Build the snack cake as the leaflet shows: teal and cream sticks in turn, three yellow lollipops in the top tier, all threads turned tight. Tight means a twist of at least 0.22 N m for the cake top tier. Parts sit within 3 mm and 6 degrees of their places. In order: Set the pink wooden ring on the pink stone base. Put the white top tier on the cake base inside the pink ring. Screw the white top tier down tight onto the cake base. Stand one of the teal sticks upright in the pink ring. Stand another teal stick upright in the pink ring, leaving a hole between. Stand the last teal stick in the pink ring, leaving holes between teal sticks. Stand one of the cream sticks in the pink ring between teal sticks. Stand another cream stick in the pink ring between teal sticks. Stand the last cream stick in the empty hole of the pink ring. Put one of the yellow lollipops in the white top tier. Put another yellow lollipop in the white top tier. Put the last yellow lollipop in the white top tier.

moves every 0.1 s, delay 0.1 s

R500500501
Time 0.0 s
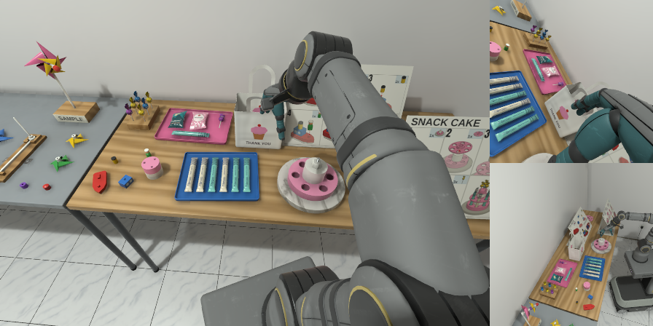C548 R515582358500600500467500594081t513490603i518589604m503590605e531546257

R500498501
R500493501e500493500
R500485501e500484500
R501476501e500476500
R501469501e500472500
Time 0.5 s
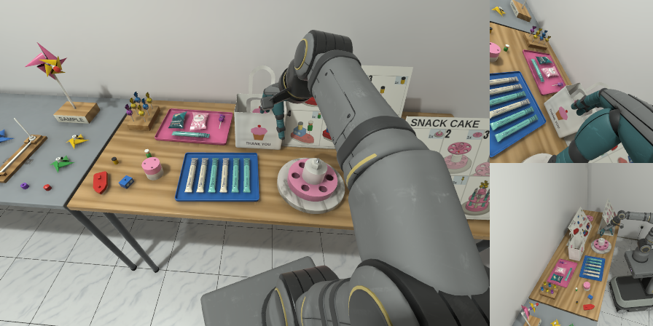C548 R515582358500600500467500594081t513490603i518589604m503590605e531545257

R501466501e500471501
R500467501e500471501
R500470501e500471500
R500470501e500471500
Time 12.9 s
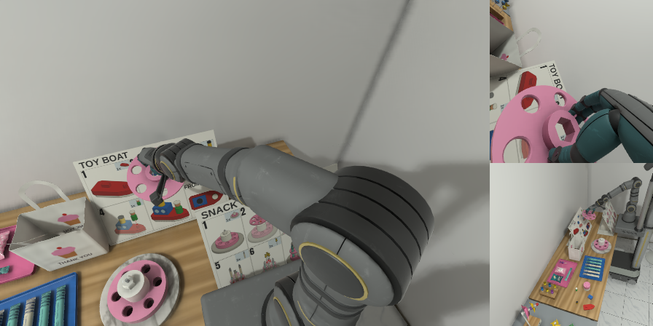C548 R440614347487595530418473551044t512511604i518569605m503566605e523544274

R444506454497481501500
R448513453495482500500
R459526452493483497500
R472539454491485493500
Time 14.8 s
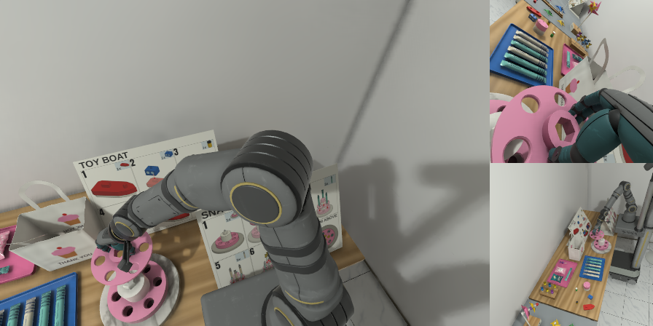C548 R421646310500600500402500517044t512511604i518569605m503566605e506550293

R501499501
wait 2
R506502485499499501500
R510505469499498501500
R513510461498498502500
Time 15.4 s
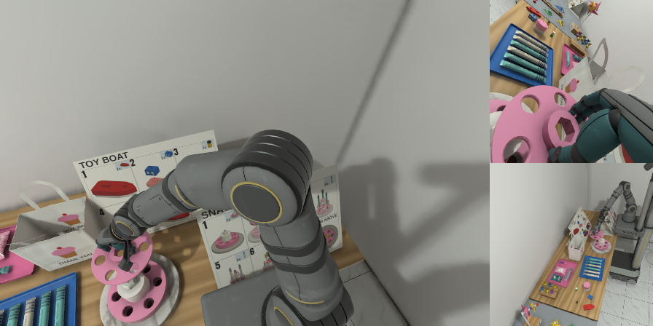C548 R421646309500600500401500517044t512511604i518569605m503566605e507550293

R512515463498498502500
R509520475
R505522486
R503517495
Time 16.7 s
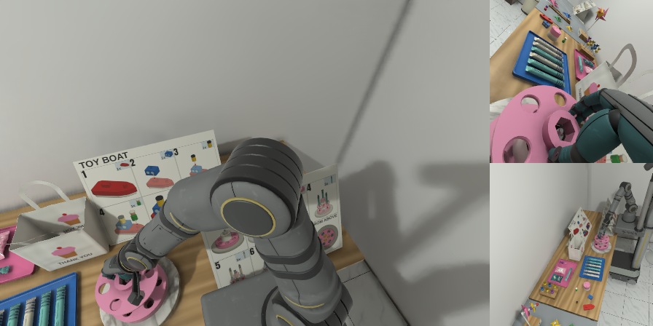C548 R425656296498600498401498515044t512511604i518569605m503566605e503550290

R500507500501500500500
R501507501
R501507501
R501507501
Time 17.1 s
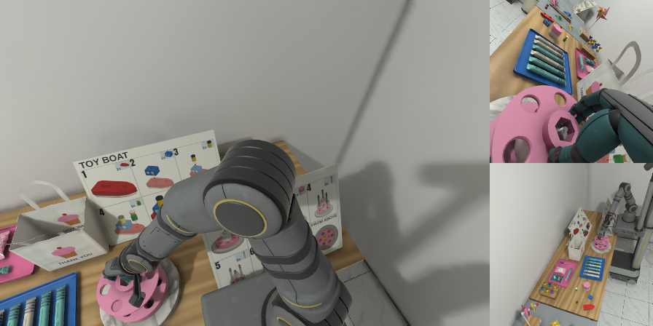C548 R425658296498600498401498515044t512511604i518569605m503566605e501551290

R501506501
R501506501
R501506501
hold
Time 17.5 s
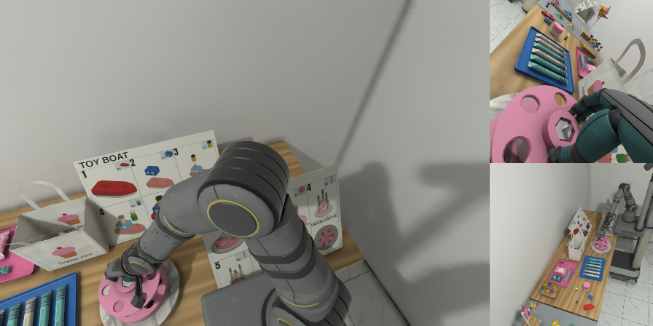C548 R425661296498600499401498515044t512511604i518569605m503566605e500552291

hold
R501499501
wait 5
Rt502519497i499487498m501495499
Rt500504500i500497500m500499500
Rt500499500i500501500m500501500
Rt500499500i500501500m500501500
Rt500498500i500502500m500502500
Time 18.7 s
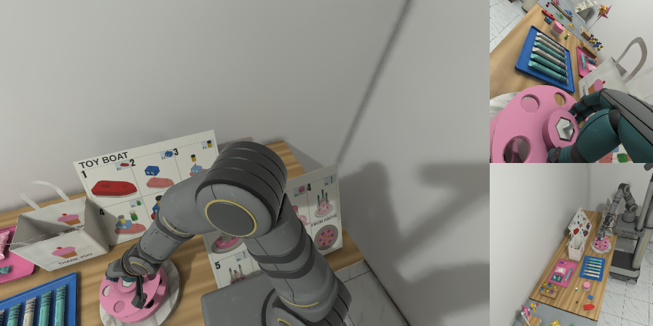C548 R425661296498600499401498515047t512509604i518570605m503568605e499552291

Rt500498500i500502500m500502500
Rt500493500i500506500m500507500
Rt500492500i500508500m500508500
Rt500495500i500505500
Ri500501500
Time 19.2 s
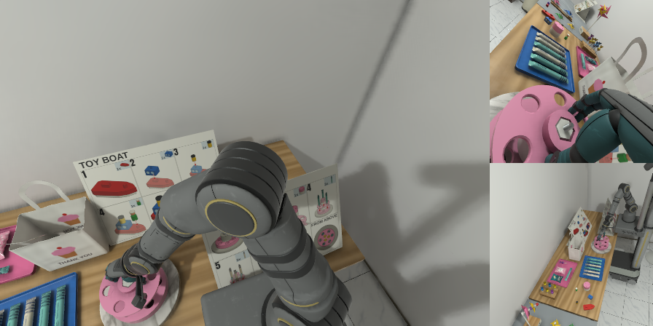C548 R425661296498600499401498515062t512502605i518578605m503575605e499552291

R501495500i500498500m501501500
R501481500
R501467502t500496500i500503500m500504500
R502459507501502499500t500495500i500505500m500506500
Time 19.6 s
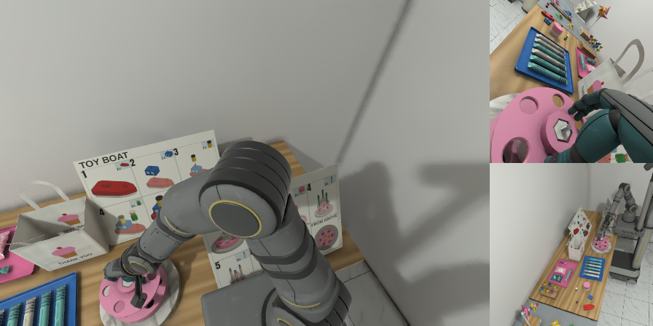C548 R425658296498600499401498515063t512501604i518577605m504577605e500552290

R504459516502506499500m500505500
R506467528501512500500
R508477534500515501500
R507487528500513501500
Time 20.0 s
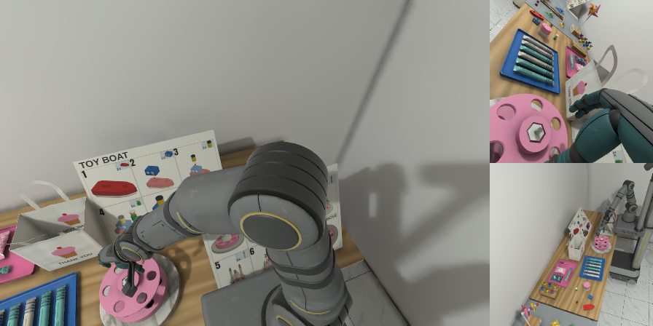C548 R426647302498600500403498522073t512497604i518582605m503582605e508547285

R505494517
hold
hold
hold
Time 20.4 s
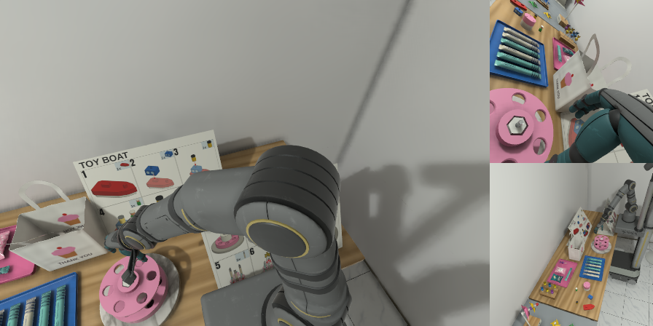C548 R427644307498600500405498531073t512496604i518582605m504582605e510546283

hold
B499502500
B497507500
B495515500
B493522500
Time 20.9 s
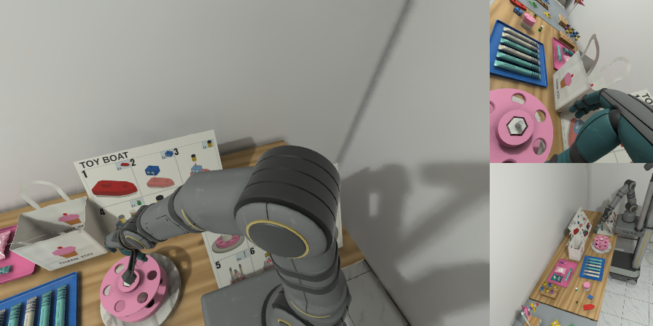C548 R427644307498600500405498531073t512496604i518582605m504582605e510546283

B491529501
B488535501
B486542501
B484547501
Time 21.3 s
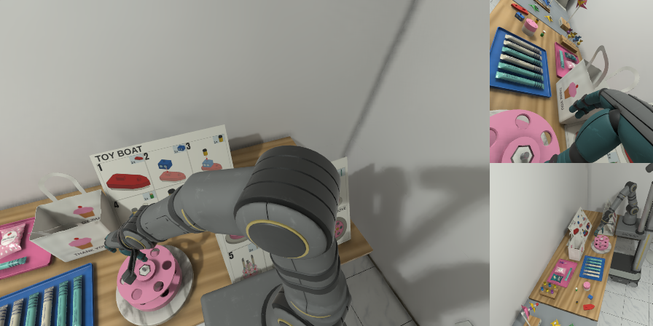C548 R427644307498600500405498531073t512496604i518582605m504582605e510546283

B482552501
B480557501
B479561501
B479564501
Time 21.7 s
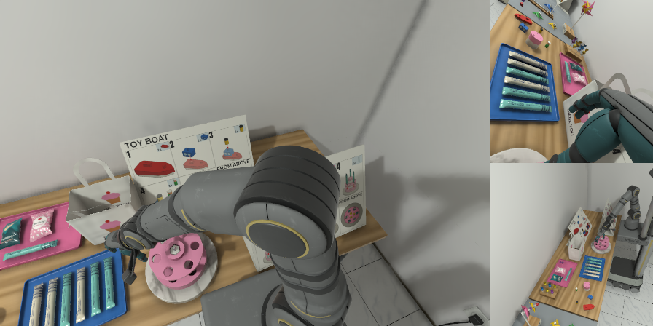C548 R427644307498600500405498531073t512496604i518582605m504582605e510546283

B478567501
B477569501
B476570501
B476570501
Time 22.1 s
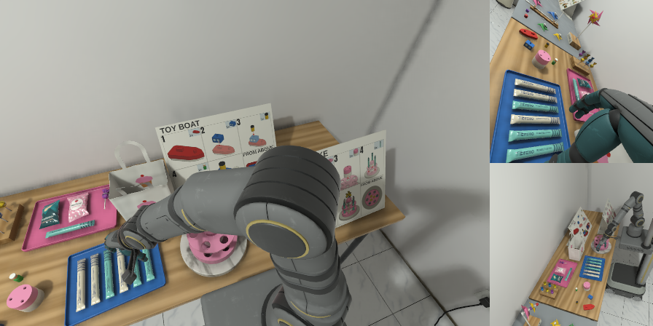C548 R427644307498600500405498531073t512496604i518582605m504582605e510546283

B476570502
B476569502
B477567501
B478565501
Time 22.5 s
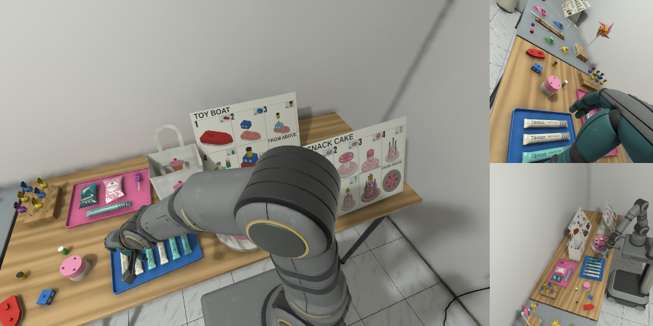C548 R427644307498600500405498531073t512496604i518582605m504582605e510546283

B479561501
B481557501
B483553501
B484548501
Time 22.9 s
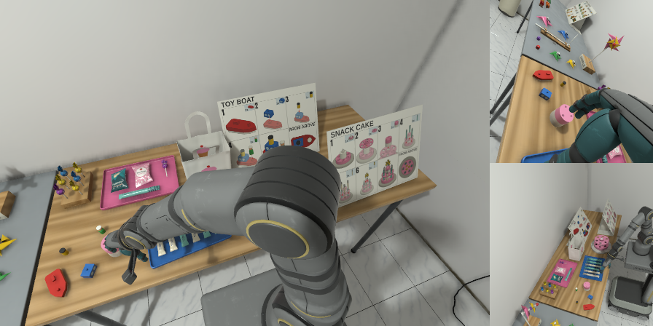C548 R427644307498600501405498531073t512496604i518582605m504582605e511546283

B485542501
B488536500
B490529500
B492522501
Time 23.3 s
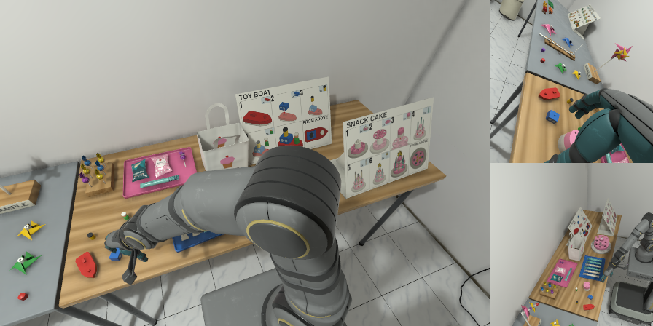C548 R428644307498600501405498531073t512496604i518582605m504582605e511546283

B495515501
B498509500
hold
hold
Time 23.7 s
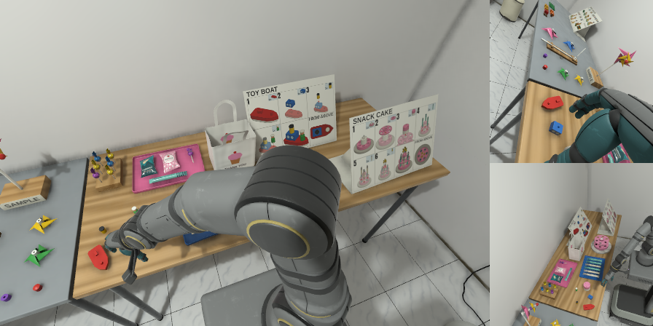C548 R428644307498600501405498531073t512496604i518582605m504582605e511546283

hold
hold
hold
R497508521498506499500
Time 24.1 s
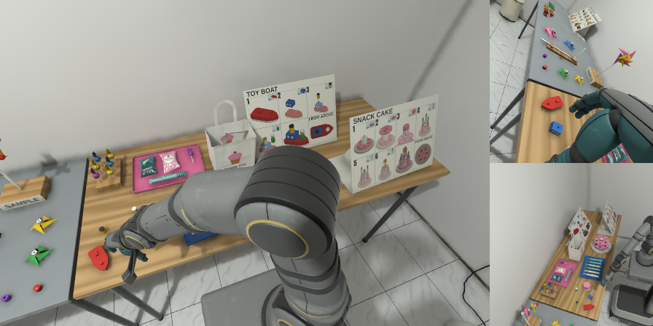C548 R427644307498600500405498531073t512496604i518582605m504582605e510546283

R493516541497511499500
R490522558496515499500
R489525564497516499500
R490525565499516499500
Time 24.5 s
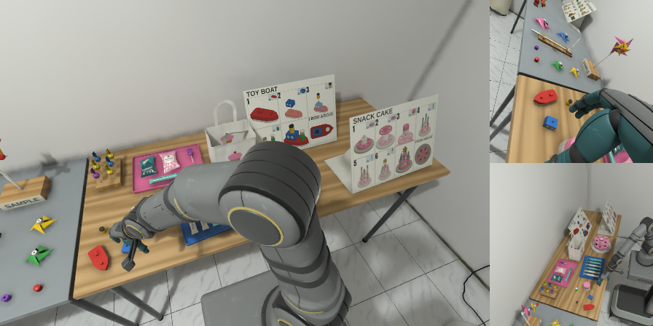C548 R425648316499600498408500539073t512496604i518582605m504582605e505549288

R490526565501515499500
R490526564503513499500
R490528560503511500500
R493535544503508500500
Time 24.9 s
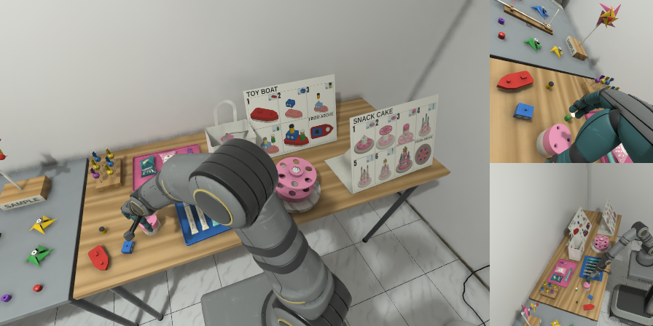C548 R422657337500600497416502554073t512496604i518582605m504582605e495557296

R496540527
R499533512
hold
hold
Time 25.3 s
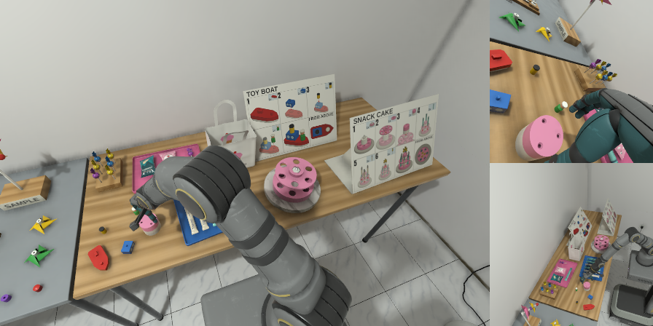C548 R420668348500600499420501560073t512496604i518582605m504582605e488566302

hold
hold
hold
R498510498
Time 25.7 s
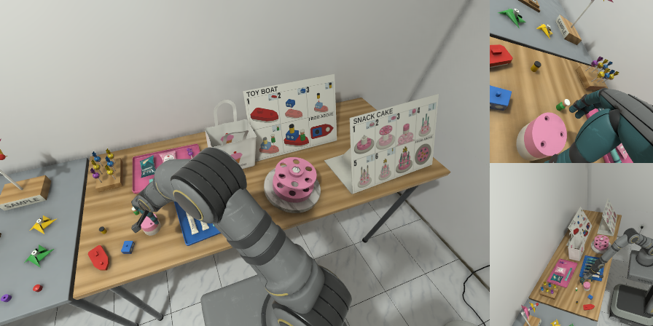C548 R420670348500600500420500560073t512496604i518582605m504582605e487567303

R496520497501500500500
R496528497
R498527498
R500519500
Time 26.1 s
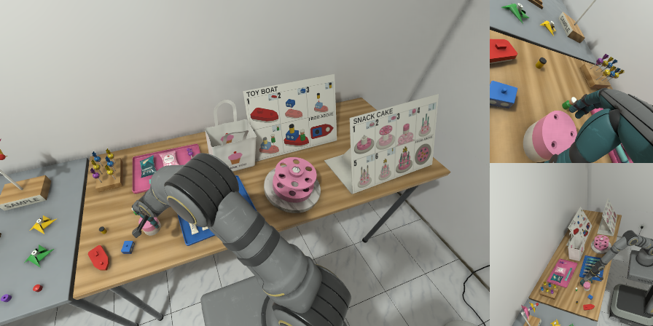C548 R419676347500600500420500560073t512496604i518582605m504582605e484570303

R501510500
hold
Rt500503500i500497500m500497500
Rt500505500i500495500m500495500
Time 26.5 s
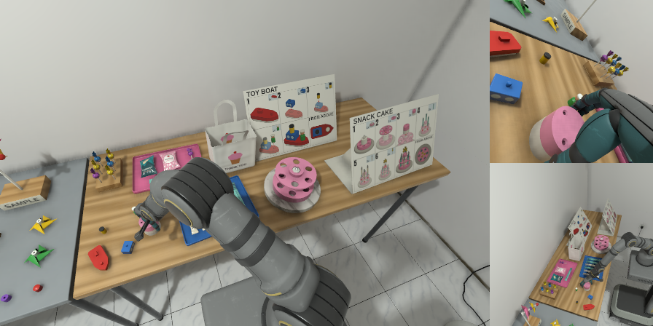C548 R418680347500600501420500560073t512497604i518582605m504582605e482573304

Ri500495500m500495500
Rt500505500i500495500m500495500
Rt500505500i500495500m500495500
Rt500505500i500495500m500495500
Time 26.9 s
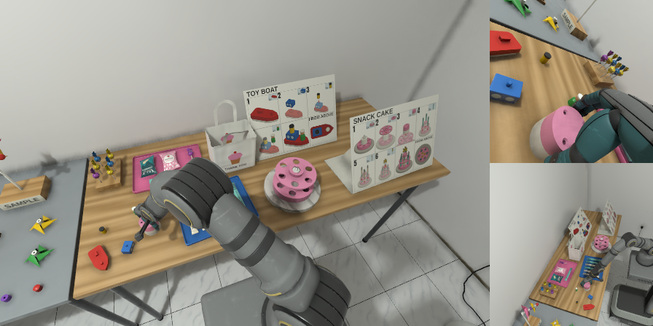C548 R418680347500600501420500560061t512502605i518575605m504576605e482573304

Rt500505500i500495500m500495500
Rt500504500i500501500m500495500
Rt500499500i500501500m500495500
Rt500504500i500497500m500499500
Rt501512500i500491500m500497500
Rt501521498i499486499m500495499
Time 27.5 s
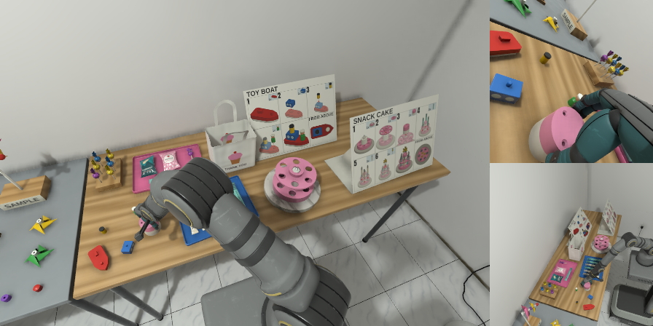C548 R418680347500600501420500560054t512505604i518572605m504571605e482573304

Rt501522498i499486499m500494499
Rt501522497i499486499m500493499
Ri500485499m500492499
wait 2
R500485500
R502471501
R509460504499501500500
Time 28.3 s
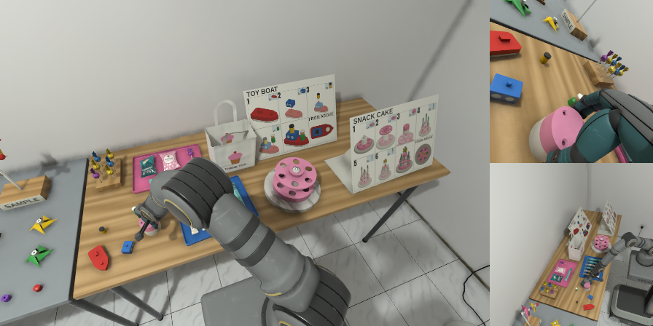C548 R419679347500600501420500560051t512507605i518571605m503570605e482572303

R519459507498502498500
R535465513497503496500
R549472517496503495500
R559478520495503494500
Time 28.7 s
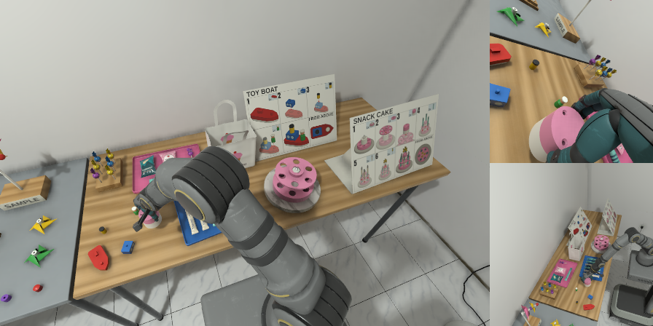C548 R423667349502600499421502561051t512507605i519571606m503570605e489564302

R563481522495504494500
R565482522496504495500
R565482522497504495500
R565482522497504496500
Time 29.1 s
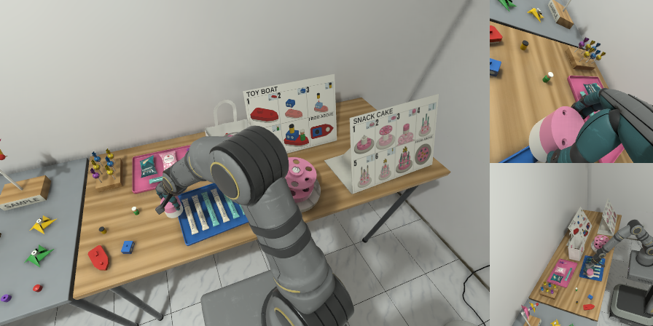C548 R442661355508600494424509564051t512507605i519571606m503570605e502557305

R565482522497504496500
R565482522498504496500
R565482522498504496500
R565482521499505497500
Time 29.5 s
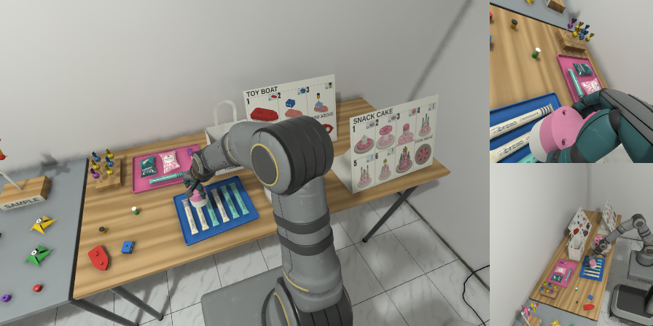C548 R463655362511599491427514567051t512507605i519571606m503570605e516553305

R565482521499505498500
R565482521500505498500
R565482521500505498500
R565482522501505499500
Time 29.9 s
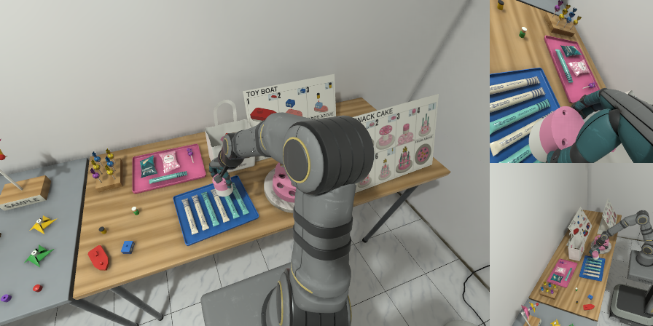C548 R484649369513599490432517571051t512507605i519571606m503570605e525550302

R565482522502505500500
R565482522502505500500
R565481521503505501500
R566482520503504501500
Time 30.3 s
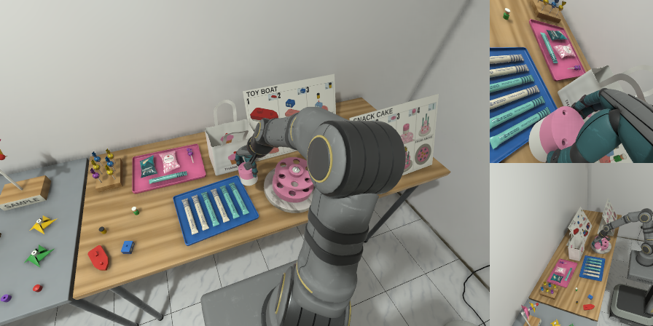C548 R504644376513599491436516575051t512507605i519571606m503570605e532549300

R566482521504504503500
R566484521504504504500
R566487521505505506500
R565494520506505508500
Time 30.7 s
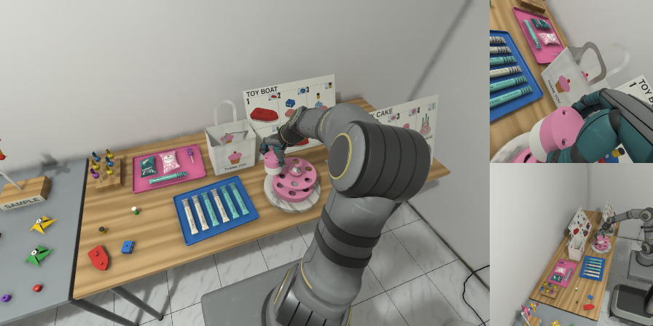C548 R525638383510599494439511578051t512507605i519571606m503570605e539550299

R560503518506504509500
R543517513505503507500
R524528507
R509525503
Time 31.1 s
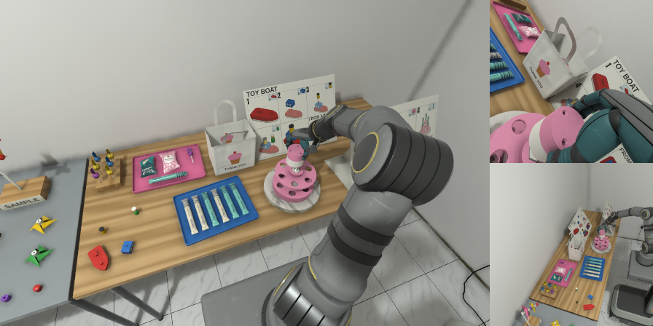C548 R543638389501600499442501581051t512507605i519571606m503570605e548554302

hold
Rt502522497i498485498m501493499
hold
hold
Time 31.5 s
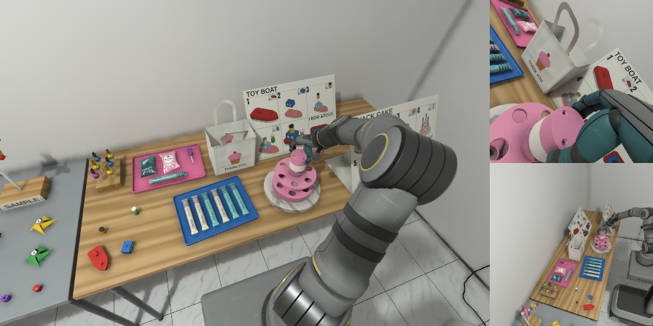C548 R546645389500600501443499582051t512507605i518571605m503570605e552557304

hold
hold
R499500500
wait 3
R499500500
R499502500
R499504500499500500500
